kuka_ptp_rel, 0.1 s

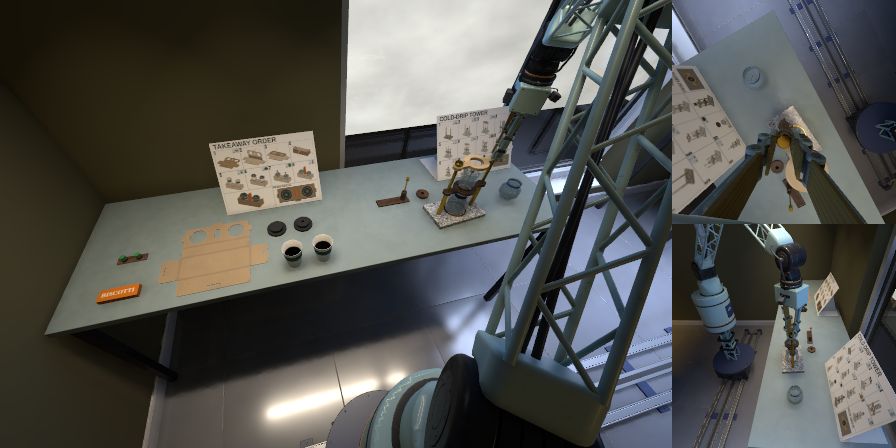R joints 40 47 77 0 56 -93, 736 -587 296, 0 0 -100, -80 60 1, 26. Torso joints 220. Base. Camera 56 191 847, 64 -16 -75, -24 -97 0

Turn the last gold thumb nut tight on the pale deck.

PTP_REL {A1 0.02, A2 -0.01, A3 0.03, A4 0.05, A5 -0.02, A6 8.75}
GRIP(0.4)
